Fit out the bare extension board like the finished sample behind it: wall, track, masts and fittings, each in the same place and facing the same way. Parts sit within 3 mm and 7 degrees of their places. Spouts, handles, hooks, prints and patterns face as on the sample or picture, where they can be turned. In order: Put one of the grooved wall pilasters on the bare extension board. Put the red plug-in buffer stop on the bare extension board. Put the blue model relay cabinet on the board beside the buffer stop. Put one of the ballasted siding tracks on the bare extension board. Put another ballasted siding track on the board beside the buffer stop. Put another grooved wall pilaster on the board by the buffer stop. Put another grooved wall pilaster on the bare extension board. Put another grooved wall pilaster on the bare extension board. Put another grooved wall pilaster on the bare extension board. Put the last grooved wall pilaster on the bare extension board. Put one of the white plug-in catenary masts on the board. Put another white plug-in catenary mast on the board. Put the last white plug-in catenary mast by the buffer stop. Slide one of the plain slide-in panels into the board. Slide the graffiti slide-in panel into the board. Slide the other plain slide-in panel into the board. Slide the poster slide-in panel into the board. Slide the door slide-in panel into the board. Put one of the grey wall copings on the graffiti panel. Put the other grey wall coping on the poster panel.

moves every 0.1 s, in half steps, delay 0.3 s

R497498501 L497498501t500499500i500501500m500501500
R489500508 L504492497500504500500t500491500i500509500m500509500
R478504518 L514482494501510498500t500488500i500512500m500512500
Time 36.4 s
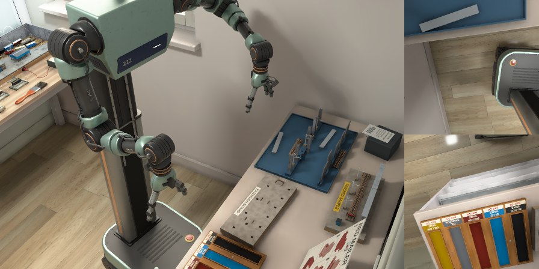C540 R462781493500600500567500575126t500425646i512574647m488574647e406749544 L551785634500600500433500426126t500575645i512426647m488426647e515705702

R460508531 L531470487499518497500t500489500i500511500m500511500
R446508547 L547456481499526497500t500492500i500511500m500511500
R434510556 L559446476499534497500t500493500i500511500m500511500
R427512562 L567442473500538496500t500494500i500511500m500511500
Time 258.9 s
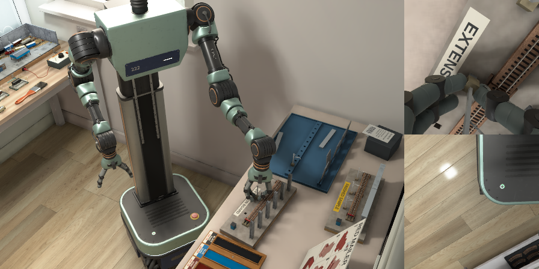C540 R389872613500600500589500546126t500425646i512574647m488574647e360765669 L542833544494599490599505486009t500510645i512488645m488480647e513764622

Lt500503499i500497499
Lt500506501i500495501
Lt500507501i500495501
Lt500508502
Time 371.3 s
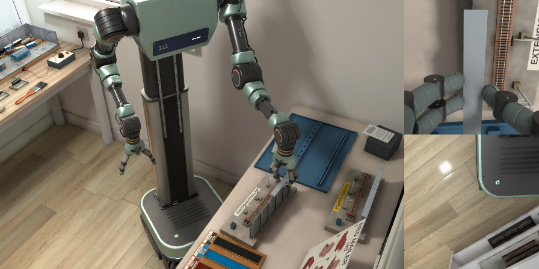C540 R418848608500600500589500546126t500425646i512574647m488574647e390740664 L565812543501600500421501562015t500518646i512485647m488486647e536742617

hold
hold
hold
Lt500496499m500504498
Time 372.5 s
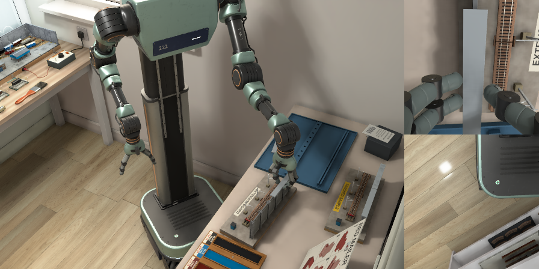C540 R418848608500600500589500546126t500425646i512574647m488574647e390740664 L565814543501600500421501562021t500521646i512482647m488483647e536742616

hold
hold
L499490502
L499482502
L499472502
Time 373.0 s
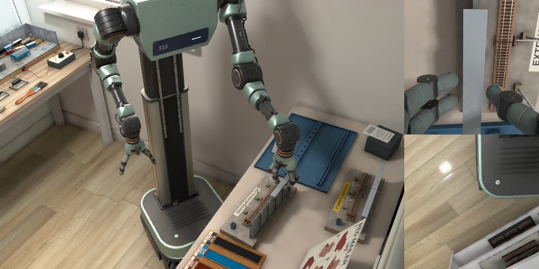C540 R418848608500600500589500546126t500425646i512574647m488574647e390740664 L565814543501600500421501562026t500523646i512479647m488479647e536742616

L499462502
L499464502
L499472502
L501486503
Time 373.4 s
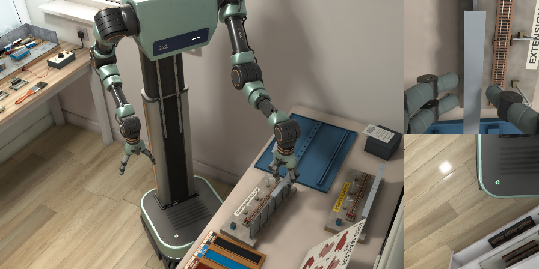C540 R418848608500600500589500546126t500425646i512574647m488574647e390740664 L565808543501600500421501562026t500523646i512479647m488479647e535742617

L502494501
hold
L499498502
L500498504
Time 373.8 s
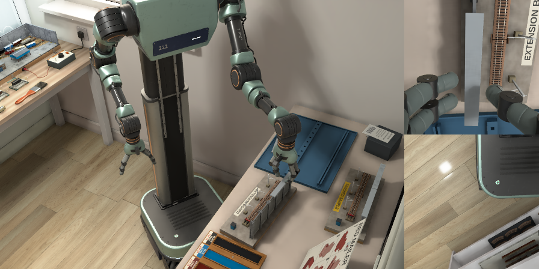C540 R418848608500600500589500546126t500425646i512574647m488574647e390740664 L565805543501600500421501562026t500523646i512479647m488479647e535743617

L500500518
L501504534500498500500
L505508558500494500500
L508510578500492500500
L509514594500492500500
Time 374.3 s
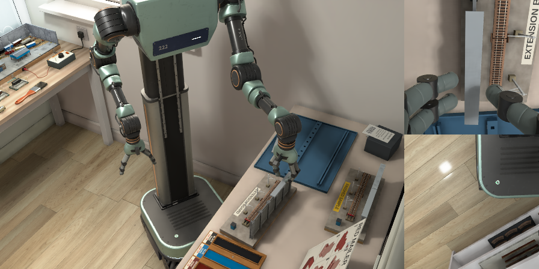C540 R418848608500600500589500546126t500425646i512574647m488574647e390740664 L565805545501600500421501562026t500523646i512479647m488479647e534745620

L508514600500490500500
L507514602500490500500
L509516603500490500500
L508516600500490500500
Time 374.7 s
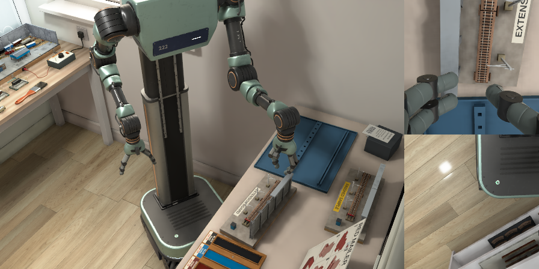C540 R418848608500600500589500546126t500425646i512574647m488574647e390740664 L567808562501600500418501557026t500523646i512479647m488479647e532755636

L508516600500490500500
L508514600500490500500
L509516603500490500500
L509516603500490500500
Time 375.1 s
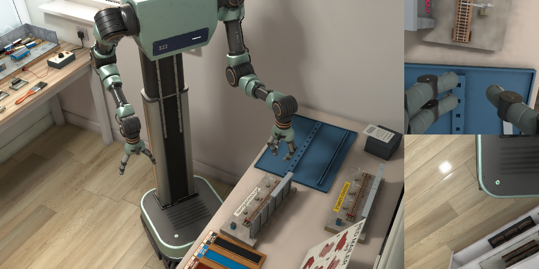C540 R418848608500600500589500546126t500425646i512574647m488574647e390741664 L568811581501600499414501551026t500523646i512479647m488479647e532760652

L508514600500492500500
L509514598500492500500
L509516598500490500500
L509514594500490500500
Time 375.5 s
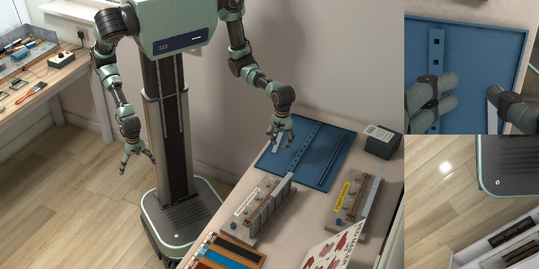C540 R418847608500600500589500546126t500425646i512574647m488574647e390741664 L570814603501600499411502545026t500523646i512479647m488479647e536761675

L507512584500492500500
L505510563500494500500
L503506539
L502502519502498501500
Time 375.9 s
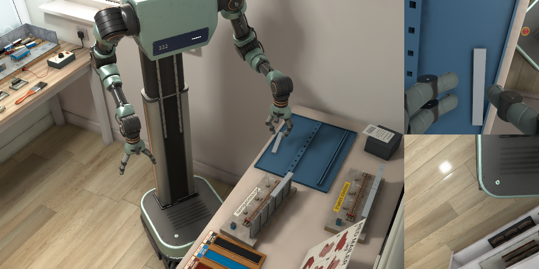C540 R418847608500600500589500546126t500425646i512574647m488574647e390741664 L572818624502600499408502539026t500522646i512479647m488479647e544753698

hold
hold
hold
hold
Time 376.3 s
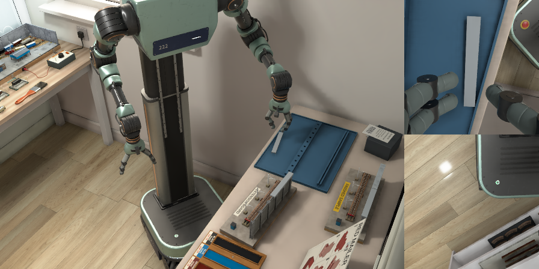C540 R418847608500600500589500546126t500425646i512574647m488574647e390741664 L573819634501600499407502536026t500523646i512479647m488479647e549746708

hold
L500514500
L501530498
L504548497
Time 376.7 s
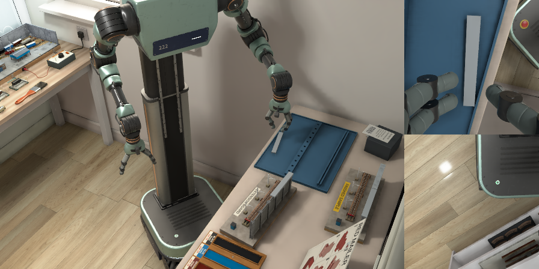C540 R418847608500600500589500546126t500425646i512574647m488574647e390741664 L573819634501600499407502536026t500523646i512479647m488479647e549747708

L504562496
L505558498
L504544497
L501530498
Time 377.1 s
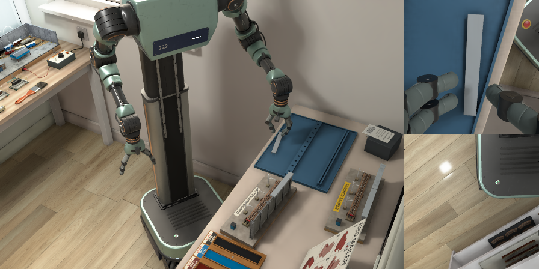C540 R418847608500600500589500546126t500425646i512574647m488574647e390741664 L574829633501600500407501536026t500523646i512479647m488479647e544751704

L501520498
L502510501
L503508499
L504506497
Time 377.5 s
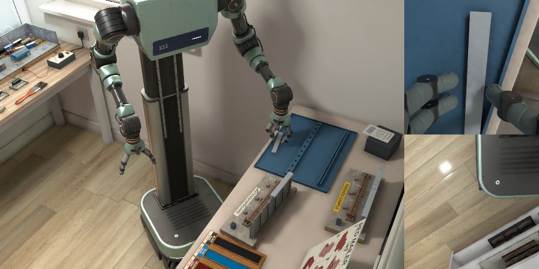C540 R418847608500600500589500546126t500425646i512574647m488574647e390741664 L575836633501600499407501536026t500523646i512479647m488479647e542753701

L506504496
L506502496
L508504497
L506506496
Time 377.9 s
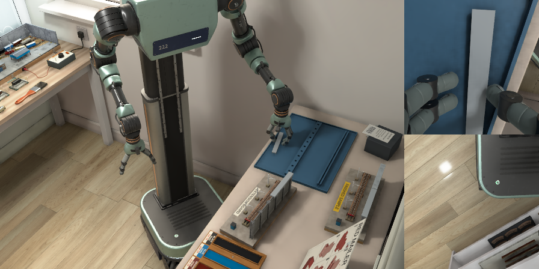C540 R418847608500600500589500546126t500425646i512574647m488574647e390741664 L576838632501600499407502536026t500523646i512479647m488479647e542754700

L505508498
Lt500498499
hold
hold
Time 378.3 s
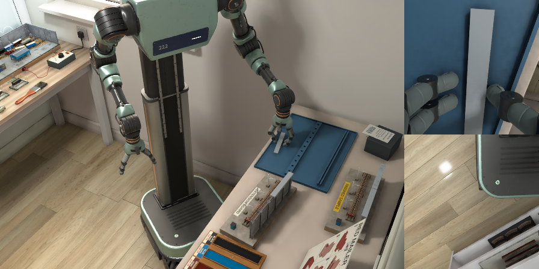C540 R418847608500600500589500546126t500425646i512574647m488574647e390741664 L577839632501600499407501536027t500523646i512479647m488479647e542754699

hold
Lt500498500m500501500
hold
Lt500498500
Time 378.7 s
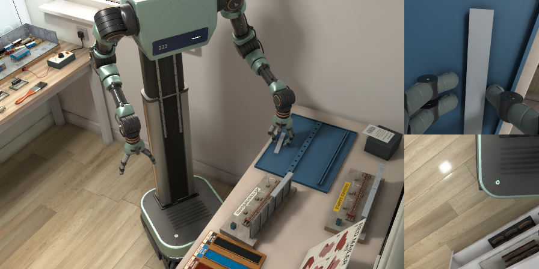C540 R418848608500600500589500546126t500425646i512574647m488574647e390741664 L577839632501600499407501536026t500522645i512479647m488479647e543754698

hold
Lm500500499
hold
Lt500496500i500504500m500504500
Lt500495500i500506500
hold
Lt500495500i500506500m500505500
Lt500495500i500506500m500505500
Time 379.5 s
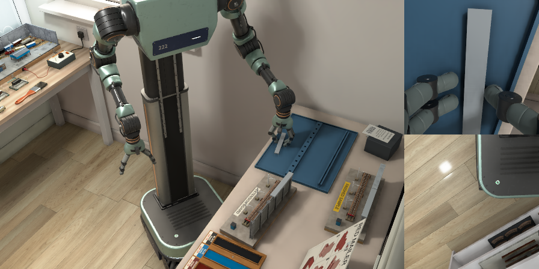C540 R418847608500600500589500546126t500425646i512574647m488574647e390741664 L577839632501600499407501536024t500521645i512480647m488480646e543754698

Lt500501500i500501500m500505500
Lt500497499i500503499m500502499
Lt500495498i500503498m500502498
hold
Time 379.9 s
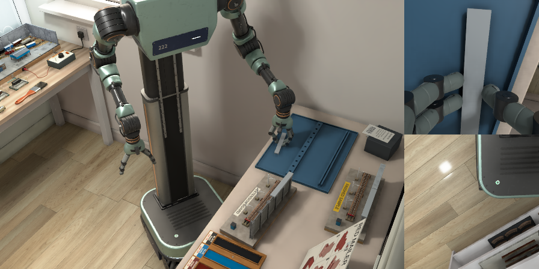C540 R418847608500600500589500546126t500425646i512574647m488574647e390741664 L577839632501600499407501536016t500518646i512485647m488484647e543754698

Li500504499m500503499
Lt500495499i500504499
hold
hold
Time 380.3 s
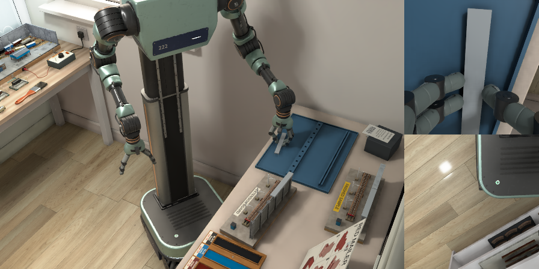C540 R418847608500600500589500546126t500425646i512574647m488574647e390741664 L577839632501600499407501536016t500518645i512485647m488485646e543754698

hold
hold
L499498502
L499490497
L496480480501502498500
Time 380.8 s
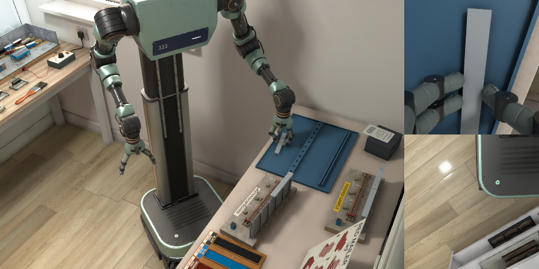C540 R418847608500600500589500546126t500425646i512574647m488574647e390741664 L578839632501600499407501536015t500518645i512485647m488485647e543754698

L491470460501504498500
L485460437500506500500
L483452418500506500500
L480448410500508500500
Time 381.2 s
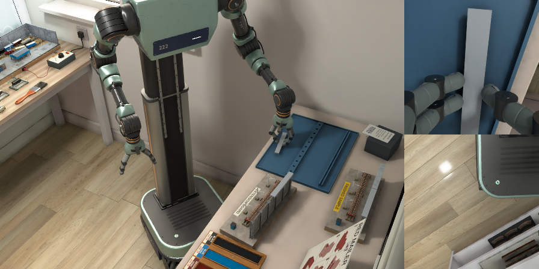C540 R418847608500600500589500546126t500425646i512574647m488574647e390741664 L577837629502600500407502537015t500518646i512485647m488485647e542754698

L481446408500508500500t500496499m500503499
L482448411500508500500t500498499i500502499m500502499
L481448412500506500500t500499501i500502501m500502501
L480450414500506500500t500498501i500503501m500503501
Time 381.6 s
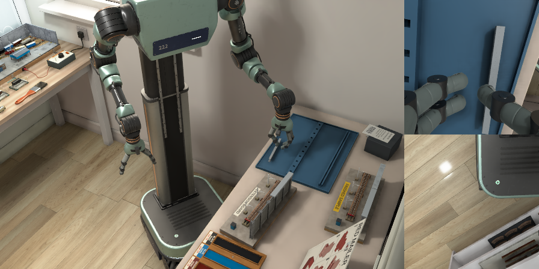C540 R418847608500600500589500546126t500425646i512574647m488574647e390740664 L573825609502600499409502542008t500514644i512489646m488488646e537760681

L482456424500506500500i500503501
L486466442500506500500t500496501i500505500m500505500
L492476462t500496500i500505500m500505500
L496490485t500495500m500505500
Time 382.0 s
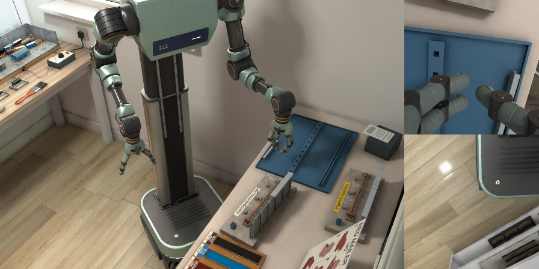C540 R418847608500600500589500546126t500425646i512574647m488574647e390741664 L569815591502600499411502546004t500512645i512491647m488490647e532762662

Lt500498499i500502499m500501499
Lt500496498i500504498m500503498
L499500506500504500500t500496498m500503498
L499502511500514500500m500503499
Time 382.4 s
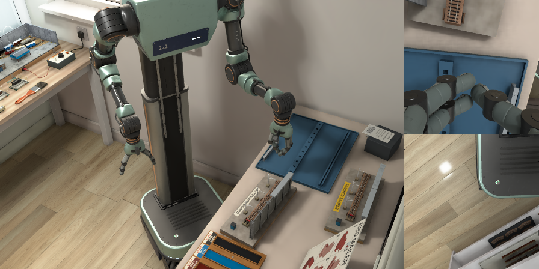C540 R418847608500600500589500546126t500425646i512574647m488574647e390741664 L568812586502600499412502548000t500507645i512496647m488495647e531761657

L498504521500528500500t500498500i500502500m500501500
L499508533500542500500
L498514544502554501500m500501500
L497514547502562501500t500498499i500502499
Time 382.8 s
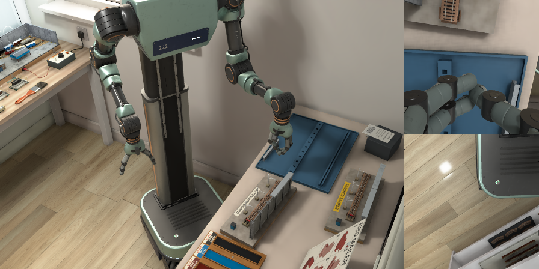C540 R418848608500600500589500546126t500425646i512574647m488574647e390741664 L568812587502600499416502554000t500506644i512497646m488496645e531761658

L496516549500564500500
L496516549500566500500
L497516550500566500500
L497514550500566500500
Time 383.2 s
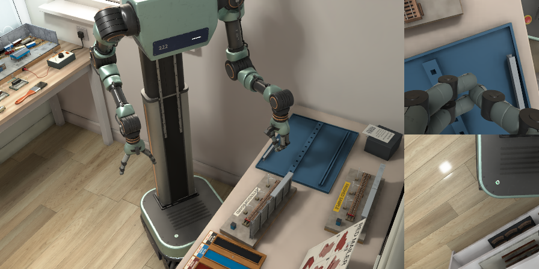C540 R418847608500600500589500546126t500425646i512574647m488574647e390741664 L568815596501600500444501583000t500506645i512497647m488496646e532762666

L497516550502566501500
L496516549502566501500
L497514547500564500500
L497514546500560500500
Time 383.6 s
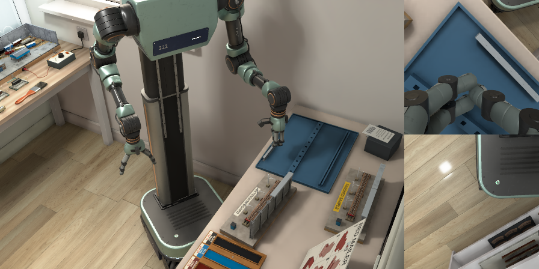C540 R418847608500600500589500546126t500425646i512574647m488574647e390741664 L567819607501600499490501599000t500506645i512497646m488496646e533761678

L497512538500552500500
L498508526500536500500
L499504515502522501500
L499502506
